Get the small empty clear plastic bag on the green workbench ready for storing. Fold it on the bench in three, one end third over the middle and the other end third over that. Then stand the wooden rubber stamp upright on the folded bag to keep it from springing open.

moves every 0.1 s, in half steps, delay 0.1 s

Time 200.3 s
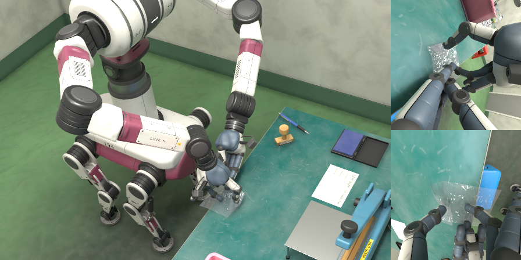C544 R490811500527596493413528542036t500472645i523603629m500525647r477601630e406715500 L487806514467553422435427478000t500481644i523491655m500468658r477490655e518744632

R504496494505502510500t500496500m500513501 Lt500481487m500516499
R506494497507504515500t500498500m500509501 Lt500483489m500521498
R506494495507504513500t500493500m500511500 Lt500482488m500516499
R506496495505504510500t500496500m500500499 L500506500t500483488m500522498
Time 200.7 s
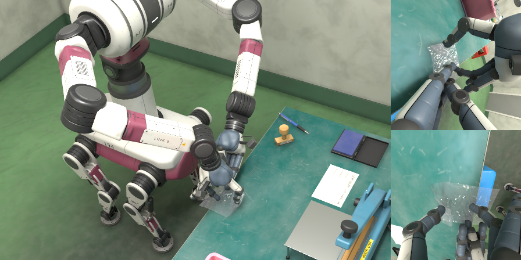C544 R491810499519598496412519544049t500469645i523603629m500536648r477601630e410714501 L487806514467553422435427478000t500480644i523491655m500468658r477490655e518744632

R503498492503504508500t500493500m500499499 Lt500482488m500516499
R503500492503504506500 Lt500483489m500522498
R501502490504504504500t500494500m500501500 Lt500481487m500516499
R499502488502506504500t500497500m500500499 Lt500483488m500522498
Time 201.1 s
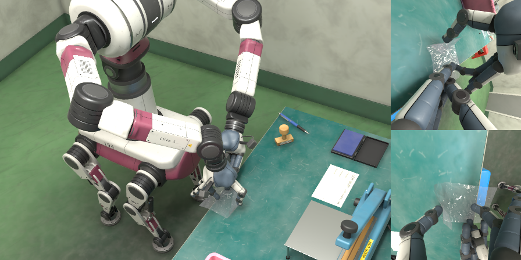C544 R491809498513599499413512547056t500464645i523603629m500537647r477601630e413715502 L487806514467553422435427478000t500481644i523491655m500468658r477490655e518744632

R495504488502506504500t500497500m500502500 Lt500481487m500516499
R495506488 Lt500483488m500522498
R495506490500502498500 Lt500481487m500516499
R497506494496502496500 Lt500482488m500522498
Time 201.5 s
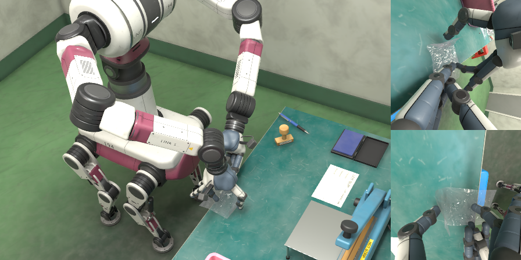C544 R491809495510599500414509550061t500460645i523603629m500538647r477601630e414715502 L487806514467553422435427478000t500480644i523491655m500468658r477490655e518744632

R496508496497502494500 Lt500481487m500516499
R498508500497500494500t500499500m500501500 Lt500483489m500522498
R498506500 Lt500482487m500516499
R500506500498500496500 Lt500483489m500522498
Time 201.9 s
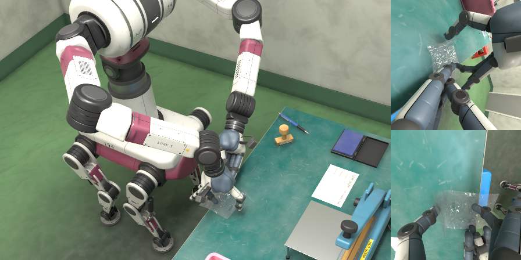C544 R490811494515599497415514551062t500460645i523603629m500539647r477601630e412715502 L487806514467553422435427478000t500480644i523491655m500468658r477490655e518744632

Lt500481487m500516499
Rm500501500 Lt500482488m500522498
Lm500516499
Lm500522498
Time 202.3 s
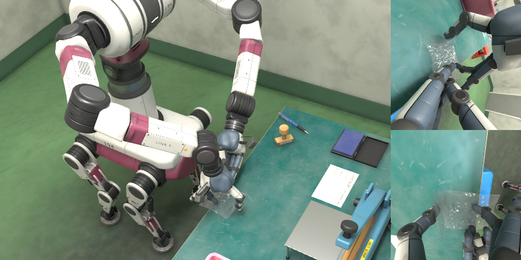C544 R490811495516599497415516551062t500459645i523603629m500539646r477601630e411715501 L487806514467553422435427478000t500480644i523491655m500468658r477490655e518744632

Rm500502501 Lm500516499
Lm500522498
Lm500516499
Lm500522498
Rm500503501 Lm500516499
Rt500501500m500501501 Lt500483489m500522498
R500506500498500498500t500503499m500495500 Lt500482488m500516499
R498504502496500496500t500508499i500497503m500488499r500498501 Lt500483489m500522498
R496504502497500494500t500516497i500495505m500475495r500496503 Lt500482488m500516499
R496504502497500494500t500525494i500492506m500465489r500494505 Lt500483489m500522498
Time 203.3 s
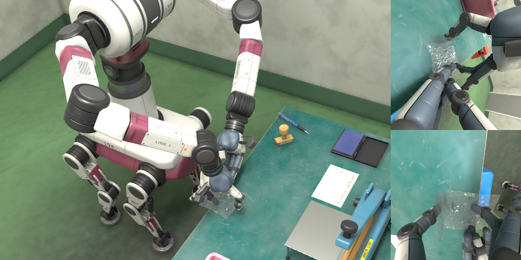C544 R490811495517598496415517550057t500461645i523602629m500536646r477601631e410715501 L487806514467553422435427478000t500480644i523491655m500468658r477490655e518744632

R494502503497500494500t500525494i500492506m500472490r500495504 Lt500482487m500516499
R492504505497500494500t500501501i500504497m500514505r500505496 Lt500483489m500522498
R490504505497500494500t500495503i500508494m500525509 Lt500482487m500516499
R492502505497500494500t500496503m500519507 Lt500483488m500521498
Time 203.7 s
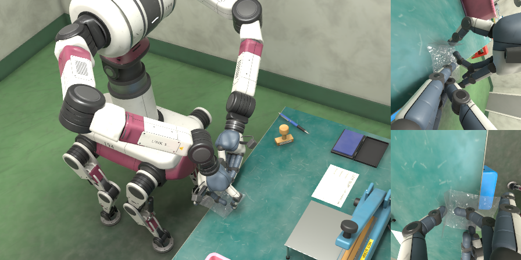C544 R489811495522597493416523550016t500474643i523592638m500508639r477594636e407714501 L487806514467553422435427478000t500481644i523491655m500468658r477490655e518744632

R496500504495500492500t500497502m500509503r500504496e480506494 Lt500481487m500516499
R496502504495500492500t500501500i500504496m500507502r500504496 Lt500482488m500521498
R494502501497500494500t500501499m500507501 Lt500480487m500516499
Rm500508502r500502498 Lt500482488m500521498
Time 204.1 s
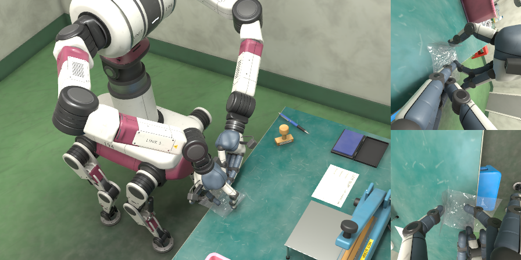C544 R488811496528595489418529549038t500469646i523600631m500524646r477598633e403715500 L487806514467553422435427478000t500481644i523491655m500469658r477490655e518744632

Rm500508501 Lt500482488m500516499
Rt500502499 Lt500483489m500522498
Rt500501500m500508502r500505495 Lt500482488m500516499
Rm500508502 Lt500483489m500522498
Rm500508502 Lt500482488m500516499
Rm500508502 Lt500483489m500522498
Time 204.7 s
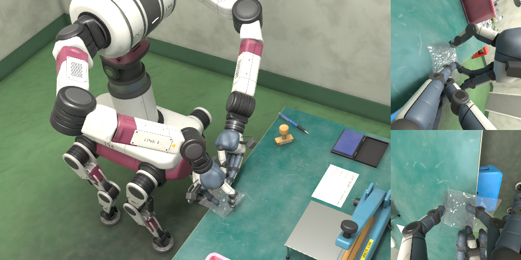C544 R488810496529595489418531549039t500470645i523603629m500527646r477598633e402715500 L487806514467553422435427478000t500480643i523491655m500468658r477490655e518744632

Rm500509502 Lt500482488m500516499
Lt500483489m500522498
Lt500482488m500516499
Lt500483489m500522498
Rm500509502 Lt500482488m500516499
Lt500483489m500522498
Rm500510502 Lt500482488m500516499
Lt500483489m500522498
Lt500482488m500516499
Lt500483489m500522498
Lt500482488m500516499
Lt500483489m500522498
Rm500510502 Lt500482488m500516499
Lt500483489m500522498
Rm500511501 Lt500482488m500516499
Lt500483489m500522498
Lt500482488m500516499
Rm500510502 Lt500483489m500522498
Lt500482488m500516499
Lt500483489m500522498
Lt500482488m500516499
Rm500509502 Lt500483489m500522498
Lt500482488m500516499
Lt500483489m500522498
Lt500482488m500516499
Lt500483489m500522498
Lt500482488m500516499
Lt500483489m500522498
Lt500482488m500516499
Rm500508502 Lt500483489m500522498
Rm500504501 Lt500482488m500516499
Rt500505499i500498502m500494499r500504497 Lt500483489m500522498
R498508500t500511497i500496504m500485496r500501499 Lt500482488m500516499
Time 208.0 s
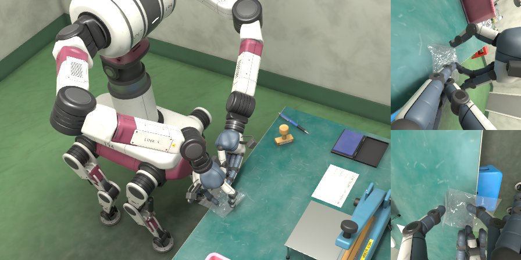C544 R488810496529595489418531549041t500470645i523603629m500529647r477598633e402714500 L487806514467553422435427478000t500480643i523491655m500468658r477490655e518744632

R500506500498500498500t500518494i500494505m500474491r500498502 Lt500483489m500522498
R500504500t500521493i500494505m500471488r500494505 Lt500482488m500516499
Rt500496502i500503497m500509504r500504496 Lt500483489m500522498
R498504500t500491505m500517508 Lt500482488m500516499
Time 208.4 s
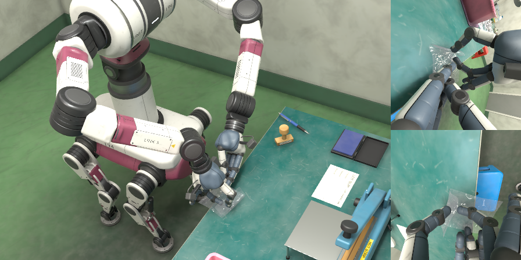C544 R487811496530595488419532549003t500484641i523597634m500505639r477597634e402715499 L487806514467553422435427478000t500480643i523491655m500468658r477490655e518744632

R498504500500500498500t500489505m500519508r500504497 Lt500483489m500522498
Rt500496502m500507502 Lt500482488m500516499
Rt500499500m500506501r500504496 Lt500483489m500522498
R500504500498500500500m500506501r500503497 Lt500482488m500516499
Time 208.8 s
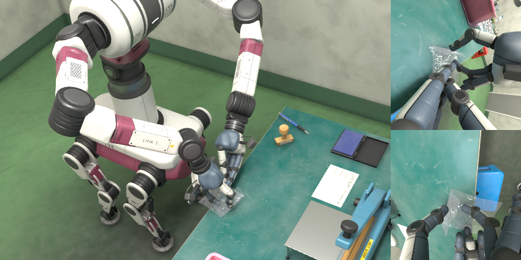C544 R487811496531594488419533549025t500476645i523602629m500518646r477599632e401715499 L487806514467553422435427478000t500480643i523491655m500468658r477490655e518744632

Rm500506502 Lt500483489m500522498
Rm500507502 Lt500482488m500516499
Lt500483489m500522498
Rm500508502 Lt500482488m500516499
Lt500483489m500522498
Rm500509503 Lt500482488m500516499
Lt500483489m500522498
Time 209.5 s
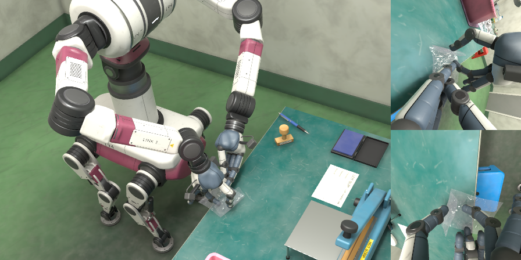C544 R487811496531594487419533548026t500476645i523602629m500520646r477602629e401715499 L487806514467553422435427478000t500480643i523491655m500468658r477490655e518744632

Rm500510503 Lt500482488m500516499
Lt500483489m500522498
Lt500482488m500516499
Rm500510503 Lt500483489m500522498
Rm500511503 Lt500482488m500516499
Lt500483489m500522498
Rt500502500m500507502 Lt500482488m500516499
R498508502500496498500t500504499i500499501m500497500r500499501 Lt500483489m500522498
R496508504498492496500t500507498i500496504m500491498r500495504 Lt500482488m500516499
R498508502t500507498i500494505m500491497r500494505 Lt500483489m500522498
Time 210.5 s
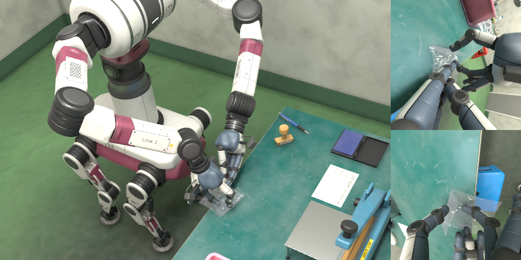C544 R487811496532594487418534547022t500478645i523602629m500517646r477602630e401715499 L487806514467553422435427478000t500480643i523491655m500468658r477490655e518744632

Rt500506498i500494505m500493498r500494505 Lt500482488m500516499
R500502500500496500500t500505499i500494505m500495499r500494505 Lt500483489m500522498
R498500500502492502500t500497502i500504497m500507503r500506495 Lt500482488m500516499
R498502500t500496502i500507494m500509503r500507494 Lt500483489m500522498
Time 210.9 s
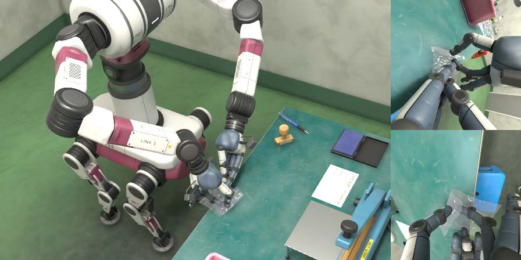C544 R486812497533594488417535544008t500484643i523596635m500509644r477595635e400715499 L487806514467553422435427478000t500480643i523491655m500468658r477490655e518744632

Rt500498501i500505495m500506502 Lt500482488m500516499
R500504502500496502500i500503497m500505502 Lt500483489m500522498
R498504502502492502500i500503497m500505502 Lt500482488m500516499
R498504502502494502500i500503498m500506503 Lt500483489m500522498
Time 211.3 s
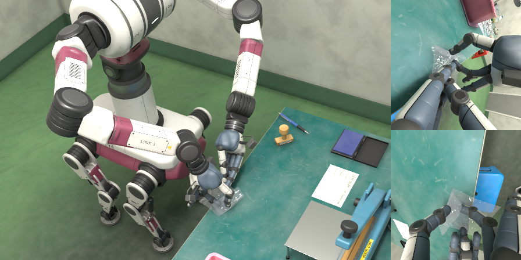C544 R486812497532594490415534541014t500482644i523599632m500513645r477602629e400715499 L487806514467553422435427478000t500480643i523491655m500468658r477490655e518744632

Rm500507503 Lt500482488m500516499
Ri500503497m500508503 Lt500483489m500522498
Ri500502498 Lt500482488m500516499
Rm500509503 Lt500483489m500522498
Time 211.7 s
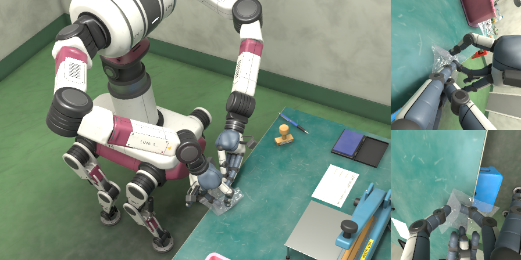C544 R486812497532594491414533539014t500482644i523602630m500513645r477602629e400715499 L487806514467553422435427478000t500480643i523491655m500468658r477490655e518744632

Rm500510503 Lt500482488m500516499
Rm500511504 Lt500483489m500522498
Rm500511504 Lt500482488m500516499
Rm500512504 Lt500483489m500522498
Lt500482488m500516499
Rm500512504 Lt500483489m500522498
Rm500513504 Lt500482488m500516499
Lt500483489m500522498
Rm500514504 Lt500482488m500516499
Lt500483489m500522498
Lt500482488m500516499
Rm500515503 Lt500483489m500522498
R498508500502496504500 Lt500482488m500516499
